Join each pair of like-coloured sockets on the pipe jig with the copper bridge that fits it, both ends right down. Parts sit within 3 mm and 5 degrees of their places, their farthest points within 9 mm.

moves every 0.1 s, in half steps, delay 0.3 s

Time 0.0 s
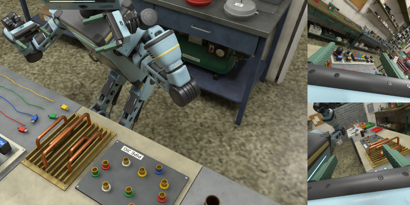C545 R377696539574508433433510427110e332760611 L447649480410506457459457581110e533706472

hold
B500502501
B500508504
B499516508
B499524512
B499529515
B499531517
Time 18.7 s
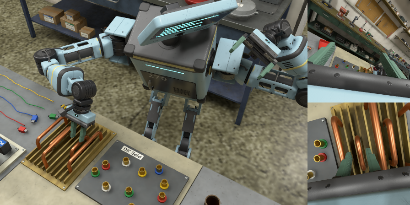C545 R426749445479592468415499553034e388708520 L575649443436506424429457556110e656706471

R500510500e498500502
hold
R500498500500500500466
R500498500
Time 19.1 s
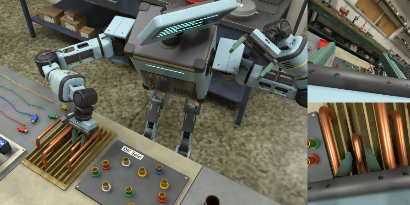C545 R426758445479592468415499553034e388712521 L575649443436506424429457556110e656706471

hold
hold
hold
hold
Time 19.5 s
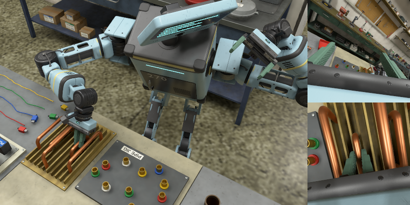C545 R426758446479592468415499553014e388711521 L575648443436506424429457556110e657706472

R500474500
R502444500
R510414497500496500500
R519402492500490500500
R535408483500480500500
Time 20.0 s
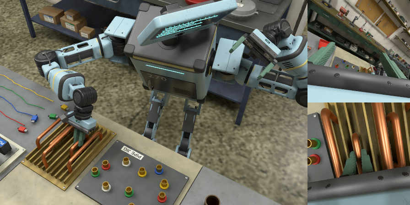C545 R426754446479592468415499553014e388711521 L575649443436506424429457556110e656706472

R550428476500472500500
R562458471500466500500e521476462
R565482468500462500500e523488462
R567496468500460500500e525496462
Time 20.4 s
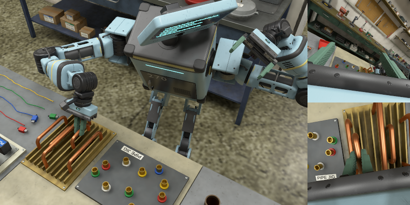C545 R432735443483592466410499543014e389703517 L575648443436506424429457556110e656706472

R567500466498460500500
R567502466498462500500
R567500468500462500500
R568498470500460500500
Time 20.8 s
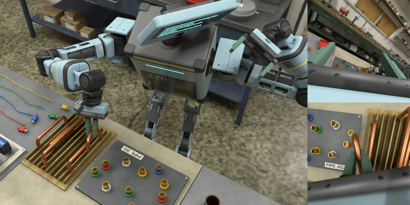C545 R446731436493592463401499516014e395700508 L575648443436506424429457556110e656706472

R568500470500460500500
R568500470498462500500
R568500470498462500500
R568500470500460500500
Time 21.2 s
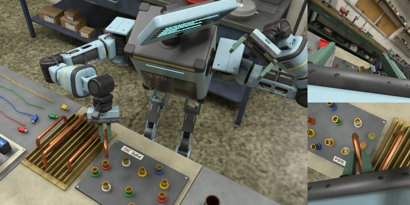C545 R460731429504592462401499487014e401701499 L575649443436506424429457556110e656706471

R568500470500460500500
R568500470500462500500
R568500470500462500500
R568502472500460498500
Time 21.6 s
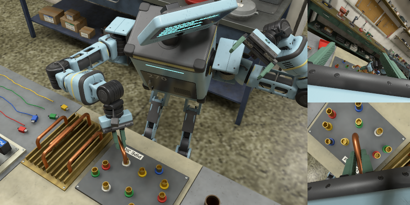C545 R475731422515592465409499458014e410701491 L575649443436506424429457556110e656706471

R566510472498460498500
R566532472498462500500
R564556472500464500500
R552566475500470500500
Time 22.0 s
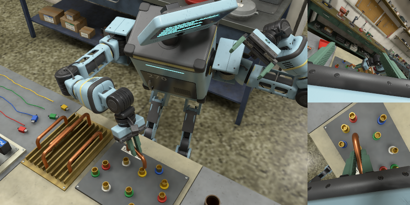C545 R490732416525592471425500434014e420702483 L575649443436506424429457556110e656706471

R539560483498476500500
R519536492
R506512497500496500500
hold
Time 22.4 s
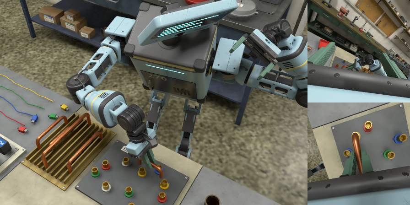C545 R502743410532592478444500417014e432708477 L575649443436506424429457556110e656706471

hold
R500504500498500500500
R500508500
R500510500
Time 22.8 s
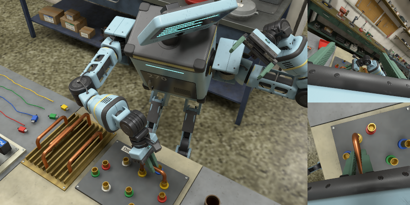C545 R504747410533592479447499415014e434710476 L575648443436506424429457556110e656706471

R500510500
R500512500
R500514500
R500518500
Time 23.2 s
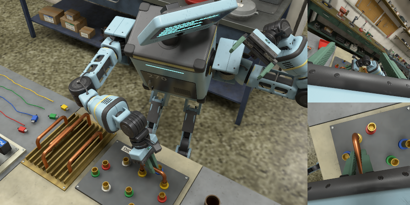C545 R504748409533592478447498415014e434711476 L575649443436506424429457556110e656706471

R500524500
R500532500
R498536500
R498540500
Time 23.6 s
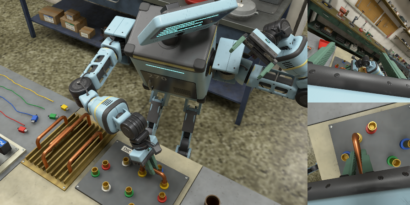C545 R504751410532592478447498415014e434712476 L575648443436506424429457556110e656706471

R498540500
R498534500
hold
hold
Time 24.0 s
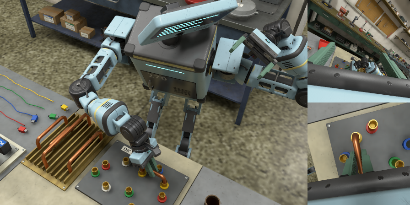C545 R504754409534591477447498415014e433715477 L575648444436506424429457556110e656706471

R498518500
R498506500
R500502500
R500500500502500504520
hold
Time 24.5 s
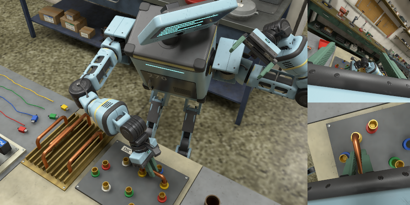C545 R504754409534591477447498415014e433715477 L575649444436506424429457556110e656706471

hold
hold
hold
hold
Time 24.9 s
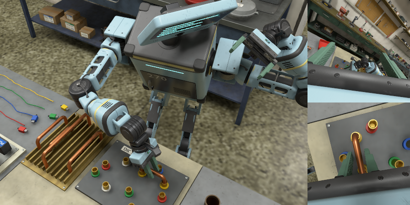C545 R504754409533592477447498415034e433714477 L575648443436506424429457556110e656706471

R498486502
R494466503500502500500
R481440508500508500500
R465422515500516500500
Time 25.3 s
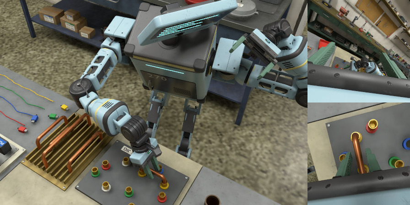C545 R504754410532592478447498415034e434714477 L575648443436506424429457556110e656706471

R442426525502526500500e446456525
R425444533502534498500
R415470536500538500500
R415490536500540500500
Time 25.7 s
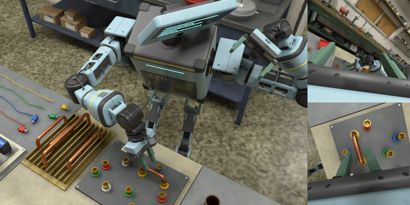C545 R498740412530592475440498420034e430708478 L575649443436506424429457556110e656706471

R415500538502540500500
R415500538502538498500
R415500538502538500500
R415502538502538500500
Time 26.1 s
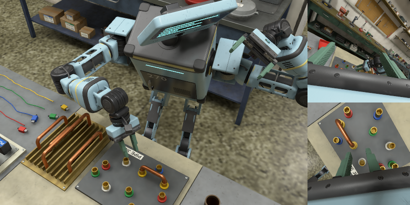C545 R480735420522592468420498441034e415703486 L575648443436506424429457556110e656706472

R415502538500540500500
R413502538500540500500
R413500540502538500500
R415500538502538500500e461490560
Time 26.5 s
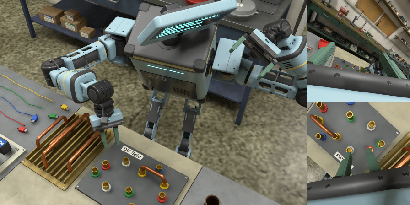C545 R462734428513592463406499466034e403704498 L575648443436506424429457556110e656706472

R415500538502538500500e463490561
R413500540502538500500
R413502542502540500500
R415498540500540500500
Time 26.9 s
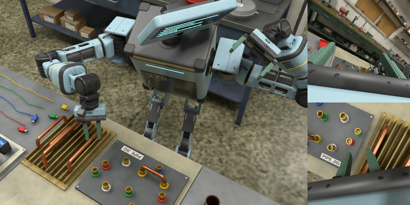C545 R443734436502592461400500495034e393704510 L575648443436506424429457556110e656706471

R415500540500538500500
R413502540502538500500
R417506539502538500500
R427512536500534500500
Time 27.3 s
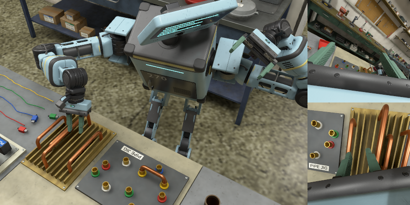C545 R425735445491592463403500524034e386703524 L575649443436506424429457556110e656706471

R446522527500526500500
R465528517502516500500
R483520508
R494506503500502502500
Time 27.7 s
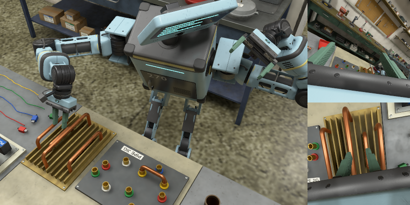C545 R408736454482593467413500548034e383704536 L575648443436506424429457556110e656706471

hold
hold
R502520498
R502542498
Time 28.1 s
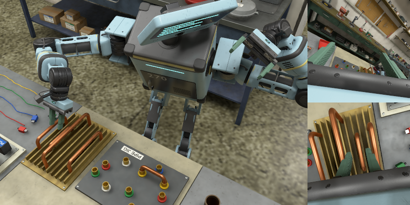C545 R405740455480593468415499553034e382706539 L575649443436506424429457556110e656706471

R502560500e499514508
R502564500e499514508
R500560500e500516504
R500550500
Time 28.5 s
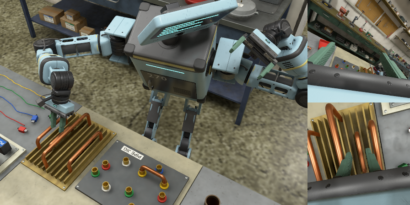C545 R405745455480593468415499553034e382707539 L575649443436506424429457556110e656706471

R500528500
R500510500
hold
R500500500500500500466
